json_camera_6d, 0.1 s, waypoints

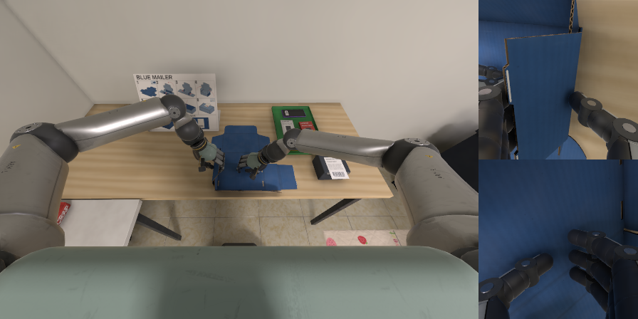R 27 47 783, -49 35 80, -83 -48 -29, 15, tips 0 -14 141, 23 19 147, 0 19 147, -23 19 147. L -104 28 699, 27 54 80, -96 13 23, 22, tips 0 20 145, 23 -19 146, 0 -19 147, -23 -19 147. Base. Head 0 56. Camera 697, 0 -56 -83
{"right": {"position": [0.027, 0.047, 0.783], "rotation": [-0.285, 0.805, -0.520, -0.825, -0.482, -0.294], "gripper": 0.015, "thumb": [0.000, -0.014, 0.141], "index": [0.023, 0.019, 0.147], "middle": [0.000, 0.019, 0.147], "ring": [-0.023, 0.019, 0.147]}, "left": {"position": [-0.104, 0.028, 0.699], "rotation": [-0.020, 0.830, -0.558, -0.964, 0.133, 0.232], "gripper": 0.022, "thumb": [0.000, 0.020, 0.145], "index": [0.023, -0.019, 0.146], "middle": [0.000, -0.019, 0.147], "ring": [-0.023, -0.019, 0.147]}, "base": [0.000, 0.000, 0.000], "head": [-0.002, 0.977]}

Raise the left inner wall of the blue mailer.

{"right": {"position": [0.030, 0.056, 0.791], "rotation": [-0.284, 0.802, -0.526, -0.829, -0.480, -0.285], "gripper": 0.068, "thumb": [0.000, -0.063, 0.145], "index": [0.023, 0.026, 0.147], "middle": [0.000, 0.026, 0.147], "ring": [-0.023, 0.026, 0.147]}, "left": {"position": [-0.150, 0.008, 0.674], "rotation": [-0.017, 0.825, -0.565, -0.932, 0.192, 0.308], "gripper": 0.021, "thumb": [0.000, 0.019, 0.145], "index": [0.023, -0.019, 0.146], "middle": [0.000, -0.019, 0.146], "ring": [-0.023, -0.019, 0.146]}, "base": [0.000, 0.000, 0.000], "head": [-0.015, 0.972]}
